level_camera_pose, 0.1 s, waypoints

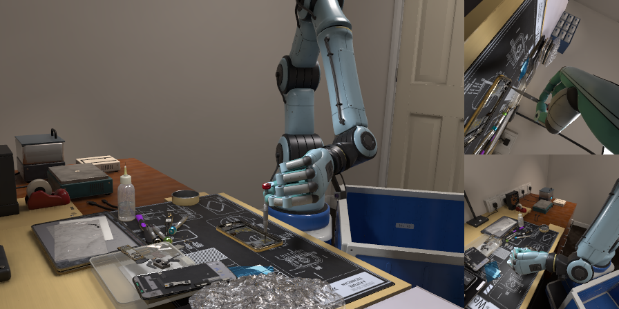R 65 257 816, -97 24 -5, 6 3 -100, 0, tips 21 45 128, 22 65 130, 8 53 75, -12 51 66, -26 49 60. Camera 361, 0 21 98, 100 -2 0
R516564454403524495506503400000t500500500i500500500m500500500r500500500l500500500

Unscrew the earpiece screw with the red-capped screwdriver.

R516565454403524494507503400001t501507497i501493496m500499501r500500501l501499501
